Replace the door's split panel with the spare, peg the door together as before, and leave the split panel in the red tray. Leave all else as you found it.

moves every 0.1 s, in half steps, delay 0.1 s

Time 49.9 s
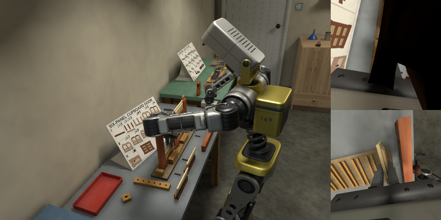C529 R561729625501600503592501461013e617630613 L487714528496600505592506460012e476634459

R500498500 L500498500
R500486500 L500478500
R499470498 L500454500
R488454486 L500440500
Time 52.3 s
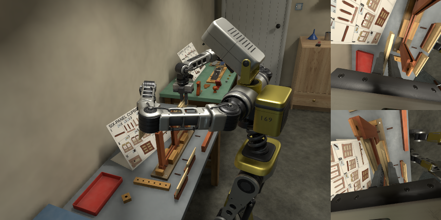C529 R512663561501600503592500461013e573602598 L460667513483598510590519461012e476613436

R445452428 L424554457507500514500e509526456
R442462426e441480429 L421554456505500516500
R441472421 L421554456505500516500
R438484421 L424554457507500514500
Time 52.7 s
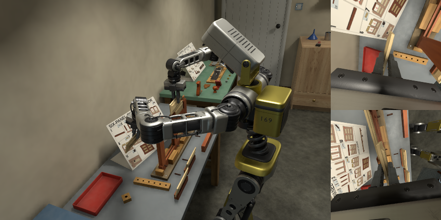C529 R500652546501600502592500461013e560597584 L443679504473595515587531462012e478618427

R442502423 L424556457507498514500
R455516443 L424556457505498516500
R474524467 L424554457505500516500
R490518488 L424554457507500514500
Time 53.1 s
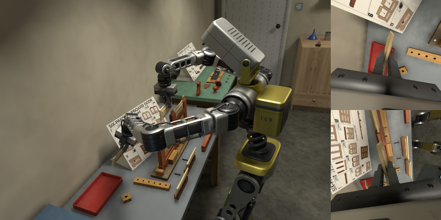C529 R489652530501600503592500461013e549598568 L426691494463591519584542464012e479624422

L422554458507500514500
L422554458505500516500
L422552458505498516500
L425552459507498514500
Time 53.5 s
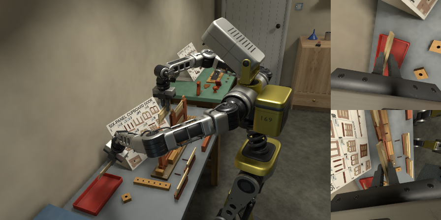C529 R487654528501600502592500461013e548599566 L409703484453585523578552466012e480630422

L429550461507500514500
L439542469506500513500
L454532478506500508500
L476516489503498505500
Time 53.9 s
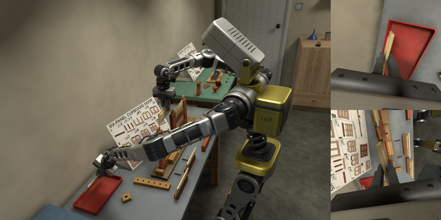C529 R487654528501600502592500461013e548599566 L394714476445579526573561469012e479638427

hold
L499498503500500500500
hold
L500500500
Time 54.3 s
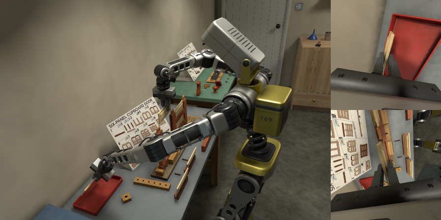C529 R487654528501600502592500461013e548599566 L391716474443578527571563470012e479641429

hold
hold
hold
hold
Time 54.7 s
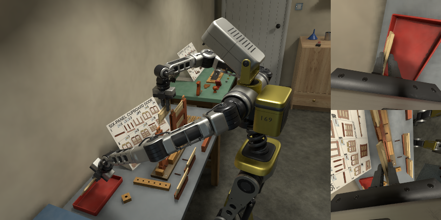C529 R487654528501600502592500461013e548599566 L391716474443578527572563470012e479641430

hold
hold
hold
hold
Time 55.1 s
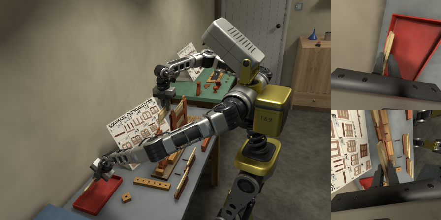C529 R487654528501600502592500461013e548599566 L391716474443578527572563470012e479641430

hold
hold
hold
hold
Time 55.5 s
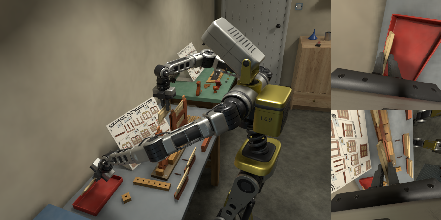C529 R487654528501600502592500461013e548599566 L391716474443578527572563470012e479641430

hold
hold
hold
hold
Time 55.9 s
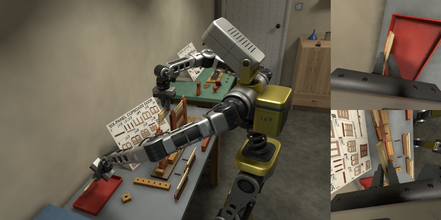C529 R487654528501600502592500461013e548599566 L391716474443578527572563470012e479641430

hold
hold
hold
hold
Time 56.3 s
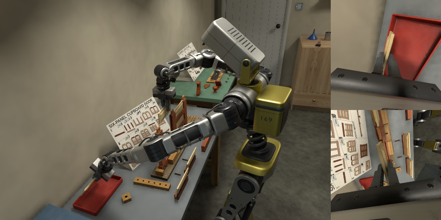C529 R487654528501600502592500461013e548599566 L391716474443578527572563470012e479641430

hold
L500500500
hold
hold
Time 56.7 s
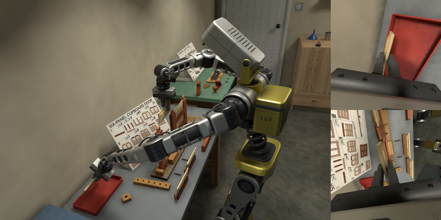C529 R487654528501600502592500461013e548599566 L391716474443578527572563470012e479641430

hold
hold
hold
hold
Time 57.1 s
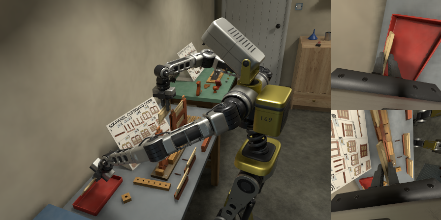C529 R487654528501600502592500461013e548599566 L391716474443578527572563470012e479641430

hold
hold
hold
hold
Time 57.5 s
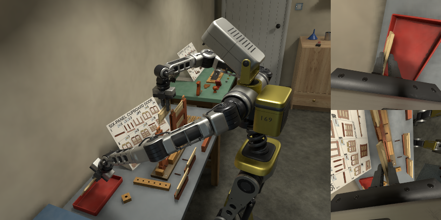C529 R487654528501600502592500461013e548599566 L391716474443578527572563470012e479641430

hold
hold
hold
hold
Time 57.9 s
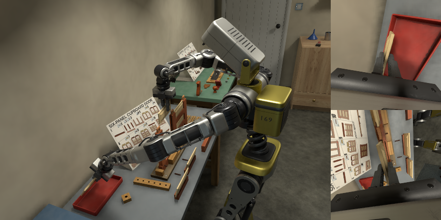C529 R487654528501600502592500461013e548599566 L391716474443578527572563470012e479641430

hold
hold
hold
hold
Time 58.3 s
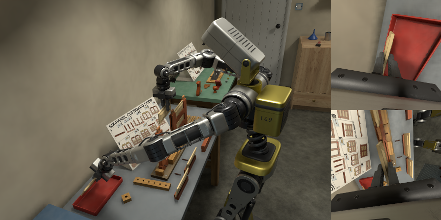C529 R487654528501600502592500461013e548599566 L391716474443578527572563470012e479641430

hold
hold
hold
hold
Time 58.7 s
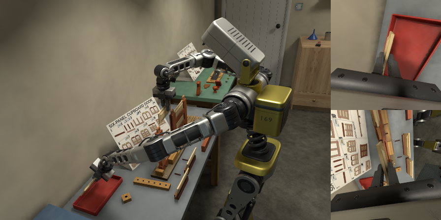C529 R487654528501600502592500461013e548599566 L391716474443578527572563470012e479641430

hold
hold
hold
hold
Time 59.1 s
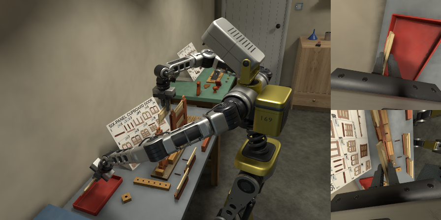C529 R487654528501600502592500461013e548599566 L391716474443578527572563470012e479641430

hold
hold
hold
hold
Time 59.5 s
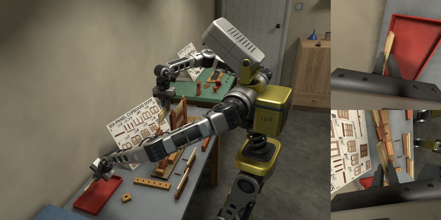C529 R487654528501600502592500461013e548599566 L391716474443578527572563470012e479641430

hold
hold
hold
hold
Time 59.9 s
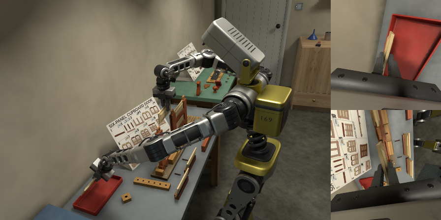C529 R487654528501600502592500461013e548599566 L391716474443578527572563470012e479641430

hold
hold
hold
hold
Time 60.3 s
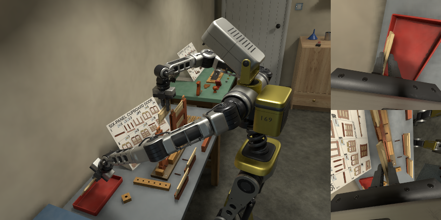C529 R487654528501600502592500461013e548599566 L391716474443578527572563470012e479641430

hold
hold
hold
hold
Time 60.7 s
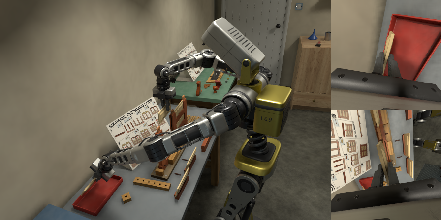C529 R487654528501600502592500461013e548599566 L391716474443578527572563470012e479641430

hold
hold
hold
hold
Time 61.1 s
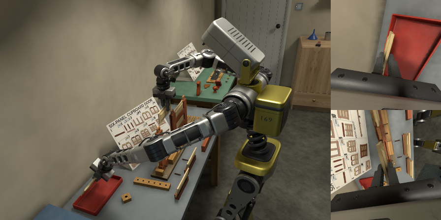C529 R487654528501600502592500461013e548599566 L391716474443578527572563470012e479641430

hold
hold
hold
hold
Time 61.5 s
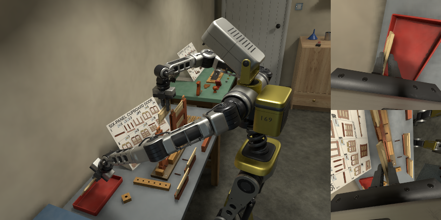C529 R487654528501600502592500461013e548599566 L391716474443578527572563470012e479641430

hold
hold
hold
hold
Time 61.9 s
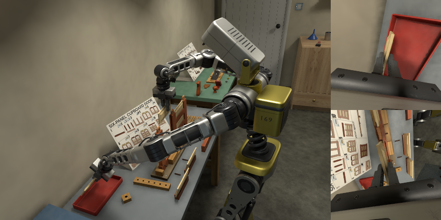C529 R487654528501600502592500461013e548599566 L391716474443578527572563470012e479641430

hold
hold
hold
R500516500497502502500
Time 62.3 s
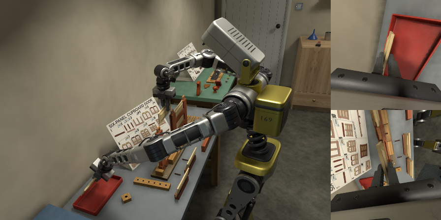C529 R487654528501600502592500461013e548599566 L391716474443578527572563470012e479641430

R500530500492502503500
R501534502492500503500
R502528499
R502522499498500501500
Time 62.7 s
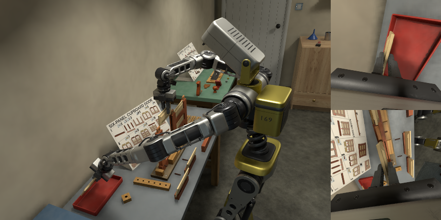C529 R487659529499600499592500460013e548602569 L391716474443578527572563470012e479641430

R500516500 L500502500
R499510503 L502518499
R501504504 L504538499
R502502503502500499500 L503546498
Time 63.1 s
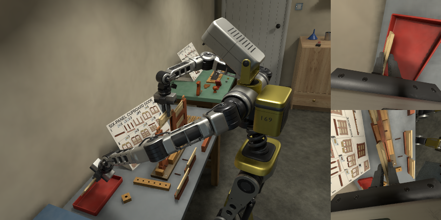C529 R487663529499600498592500460013e548604570 L391718474443578527572563470012e479642430

R502504499505500497500 L502544499
R499508496508500497500 L502536499
R498508497506500498500 L500526500
R499504498 L499512498
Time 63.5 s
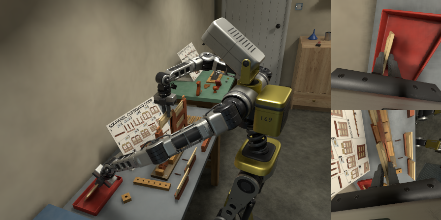C529 R488664529500600501592500460013e547604568 L392727474443578527572563470012e480648435

L500502500500500500540
L500498500500500500540
L500500500500500500540
hold
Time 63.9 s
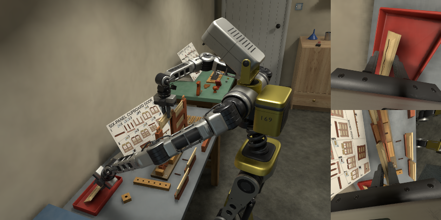C529 R487665528501600502592500460013e547604568 L392729474443578527572563470050e481650436

L502498499
L509486496e494474480
L516474492
L523470487
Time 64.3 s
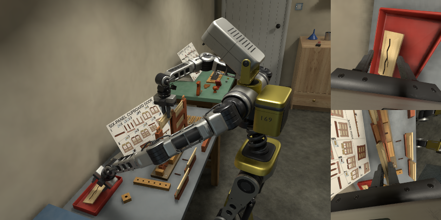C529 R487665528501600502592500460013e547604568 L392727474443578527572563469060e480648434

L528470488
L539468486499500498500
L555468485497500495497
L578478480493498490500
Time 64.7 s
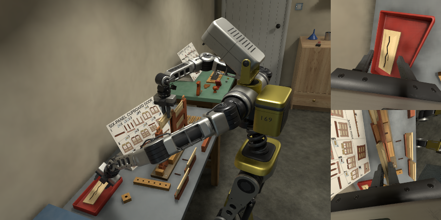C529 R487665528501600502592500460013e547604568 L399721471443578527572563469060e481639423

L598492474488498486500
L606498471488498486500
L606498471491498487500
L606500471491500487500
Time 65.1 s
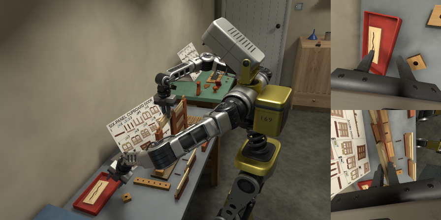C529 R487665528501600502592500460013e547604568 L418718466450584520577554466057e486633409

L607500473490500488497
L608498482490498488500
L608496493490498485500
L608494511490498485500
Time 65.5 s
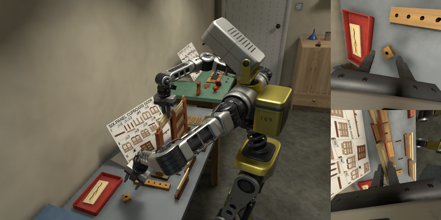C529 R487665528501600502592500460013e547604568 L441717460457589514581545464054e494630399

L602492528487498484500
L595490545487500484500e474504529
L587488560488500486500
L583486568490498488500
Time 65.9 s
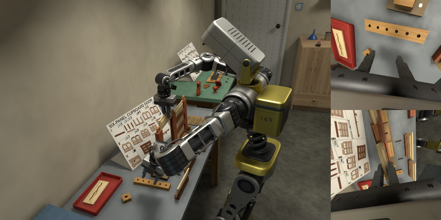C529 R487665528501600502592500460013e547604568 L463715466466594507586534461054e493629400

L582486570491498487497
L580484570491500487500
L580484570490500488500
L581484571490498488500
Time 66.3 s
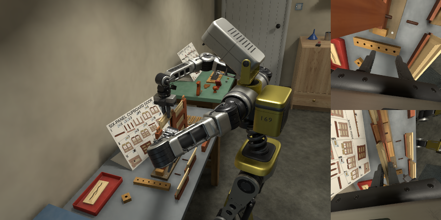C529 R487665528501600502592500460013e547604568 L481711481475597499589523460051e484633414

L580484570490498488500e469516609
L578484571490498488500e477514611
L580486570491500487500e488516609
L580492570490500485500e499520611
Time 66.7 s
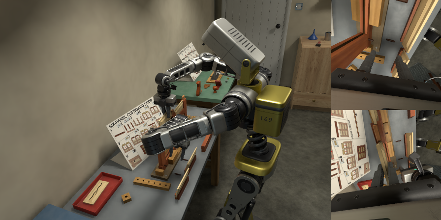C529 R487664528501600502592500460013e547604568 L498708496483598491591512460051e477637438

L573500564490498488500
L550520544493498490500
L525536520497500495500
L508528504
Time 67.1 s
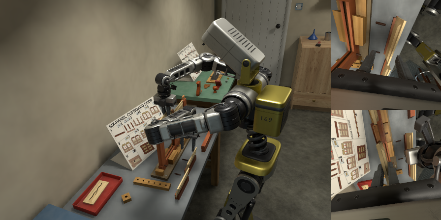C529 R487665529501600502592500460013e547604568 L513708509492598484592501460051e478642458

hold
hold
hold
hold
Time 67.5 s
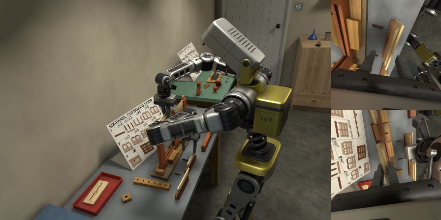C529 R487665528501600502592500460013e547604568 L514712510493598484592500460051e479645460

hold
hold
hold
hold
